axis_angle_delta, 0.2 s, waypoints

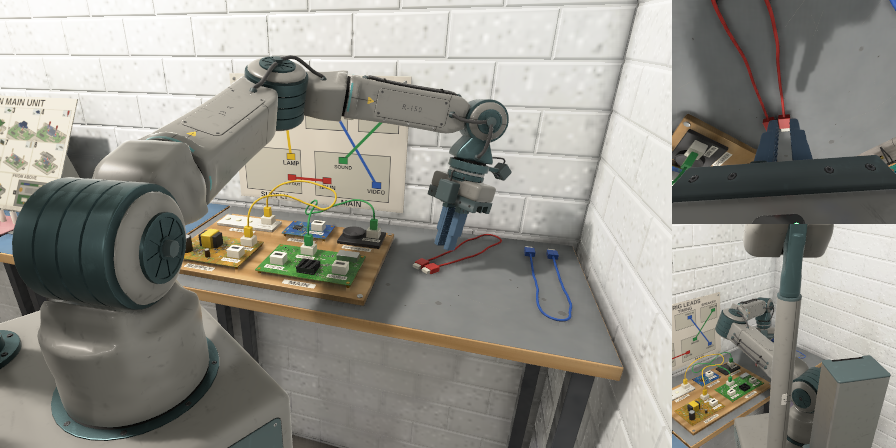R 607 4 855, -24 4 -97, -16 -99 -1, 14. Base. Camera -9 -413 1204, 59 70 -40, 76 -65 -1

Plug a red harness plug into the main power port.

position: 0.0 0.0 -1.4; rotation: -0.18 -0.98 -0.10 7.1
base: 0.0 0.0 0.0
